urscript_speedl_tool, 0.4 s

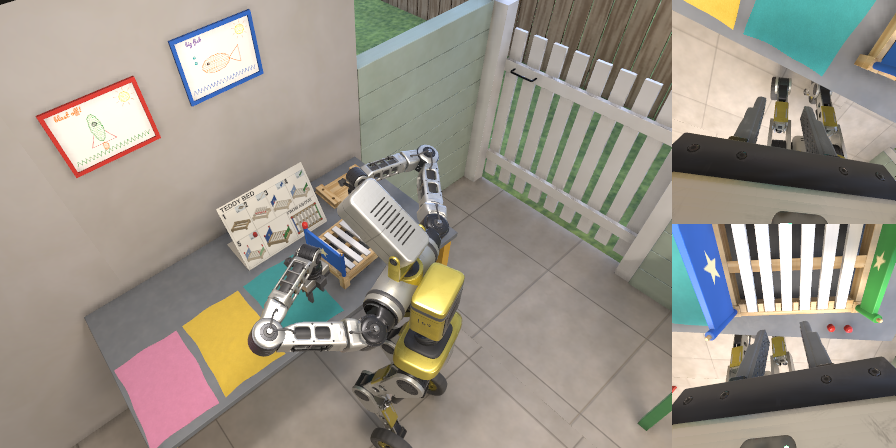R -11 1335 1205, 0 100 0, 58 0 82, 40. L -166 1334 875, 0 100 0, 62 0 78, 45. Base. Camera 1606, -6 75 66, 100 7 0

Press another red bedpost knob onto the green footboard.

speedl(in_tool([0.000, 0.000, 0.000, 0.00, 0.00, 0.00]), a=5) # right
rq_move(163) # right
speedl(in_tool([0.000, 0.000, 0.000, 0.00, 0.00, 0.00]), a=5) # left
rq_move(152) # left
set_base([0.023, 0.000, -0.460])
